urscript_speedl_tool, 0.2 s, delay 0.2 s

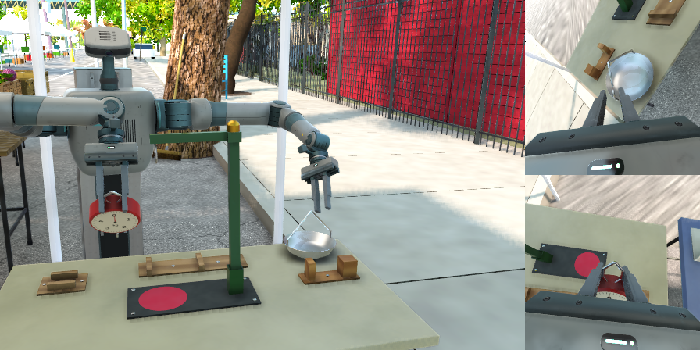R -365 397 1140, 13 86 -50, -97 0 -25, 44. L 212 507 1511, 2 70 -71, -76 47 44, 29. Base. Camera 641, 1 26 97, 100 -2 0

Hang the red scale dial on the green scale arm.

speedl(in_tool([0.092, -0.126, -0.094, 0.00, 0.71, 0.00]), a=5) # right
rq_move(188) # right
speedl(in_tool([0.000, 0.000, 0.000, 0.00, 0.00, 0.00]), a=5) # left
rq_move(197) # left
set_base([0.000, 0.000, 0.00])
